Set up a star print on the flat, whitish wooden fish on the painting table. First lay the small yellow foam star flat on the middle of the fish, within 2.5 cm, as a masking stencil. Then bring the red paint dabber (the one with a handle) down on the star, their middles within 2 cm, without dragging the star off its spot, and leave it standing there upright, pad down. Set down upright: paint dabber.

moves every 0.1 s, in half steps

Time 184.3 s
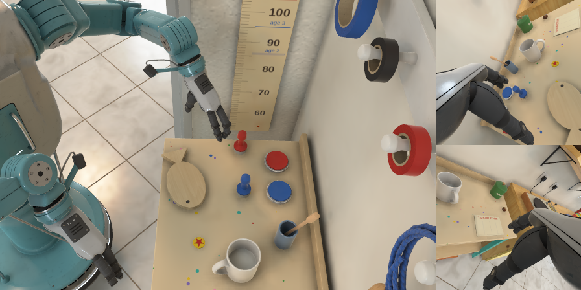C555 R451700327500600500570500429096t515488623i521606624m504606625e388634290 L502705413500600500430500571096t515512623i521394624m504394625e447685484

hold
R500502500 L500502500
Re500498502 Le496496500
Re498494504 Le494490501
Re497490508 Le492484503
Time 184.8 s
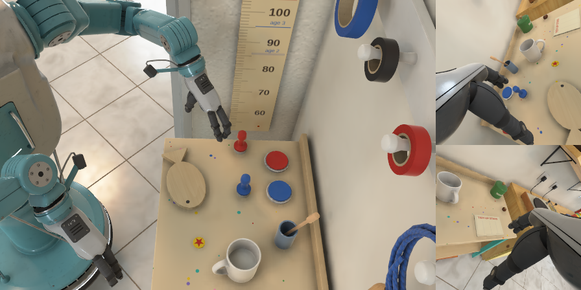C555 R451700327500600500570500429096t515488623i521606624m504606625e387634290 L502705413500600500430500571096t515512623i521394624m504394625e446684484

R500502500e497488510 L500502500e490480503
Re495484511 Le488476503
R500502500e495482511 Le486474500
Re494482513 Le486474500
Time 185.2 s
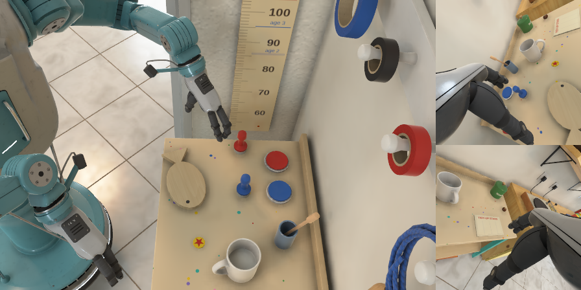C555 R451700327500600500570500429096t515488623i521606624m504606625e386630292 L502705413500600500430500571096t515512623i521394624m504394625e444679485

Re494482513 Le486474500
Re494482513 Le486472500
R500500500e494482513 Le486472498
Re494482513 Le488474499
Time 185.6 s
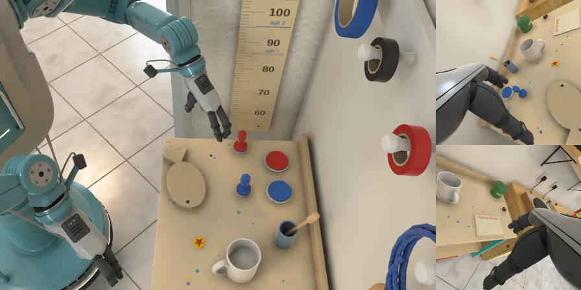C555 R451700327500600500570500429096t515488623i521606624m504606625e385626295 L502706413500600500430500571096t515512623i521394624m504394625e441673485

Re497484512 Le488478499
R500500500e497486510 L500498500e490482497
R500498500e497488508 Le492484497
Re497492506
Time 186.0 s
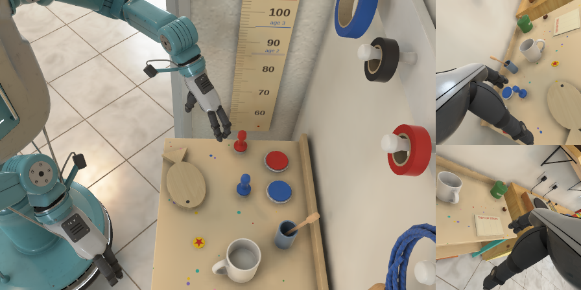C555 R451700327500600500570500429096t515488623i521606624m504606625e385623298 L502705413500600500430500571096t515512623i521394624m504394625e439669484

R500498500
hold
R500498500
hold
hold
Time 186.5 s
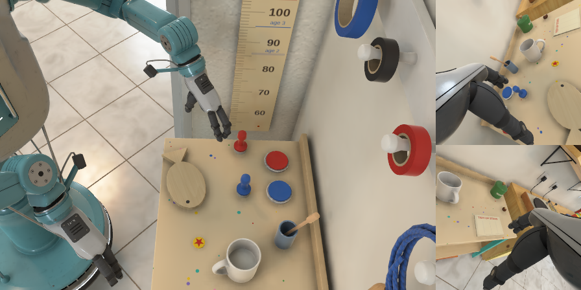C555 R451700327500600500570500429096t515488623i521606624m504606625e385623298 L502705413500600500430500571096t515512623i521394624m504394625e439669484

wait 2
Li499500500m500513500
Li496500500m500539491
Li495500500m501557468
Li495500500m502547453
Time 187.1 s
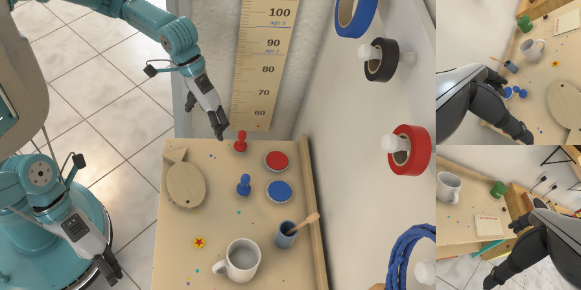C555 R451700327500600500570500429096t515488623i521606624m504606625e385623298 L502705413500600500430500571084t515512623i518394624m504432616e439669484

Lm502524459
hold
hold
hold
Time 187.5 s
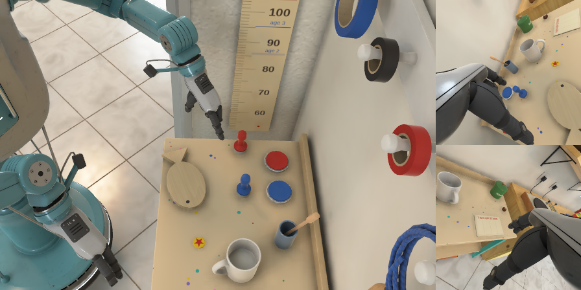C555 R451700327500600500570500429096t515488623i521606624m504606625e385623298 L502705413500600500430500571072t515512623i515395624m506456575e439669484

hold
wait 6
L498508484500492500500t500496501i500510501
L496518467500482500500t500490501i500515501
L496528451500472500500t500489501i500516496
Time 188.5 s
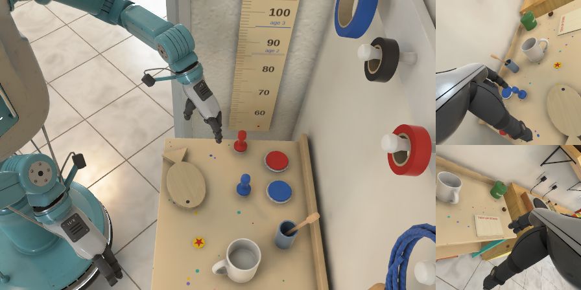C555 R451700327500600500570500429096t515488623i521606624m504606625e385623298 L502708409500600500424500565059t515506624i515407625m506456575e439671481

L495534441500466500500t500488500i500514489
L493538435500464500500t500489495i501513483
L494538433500462500500t500488488i501509487
L494538431500462498500t500488483i500503493
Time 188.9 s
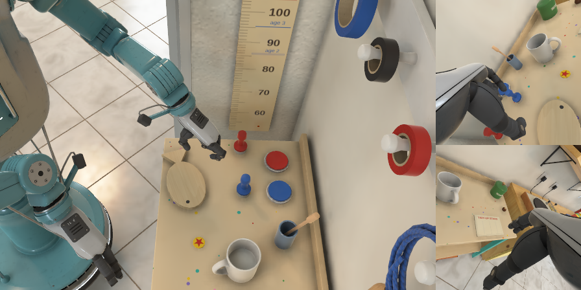C555 R451700327500600500570500429096t515488623i521606624m504606625e385623298 L501716395499600500409499541035t516490617i516423608m506456575e437682465

L494538431500462498500t500491486i500501498
L494538433500464500500t500495498i501505498m500500499
L494538433500464500500t500500499i500501500
L492538433500462500500t500498499i500502500e484514410
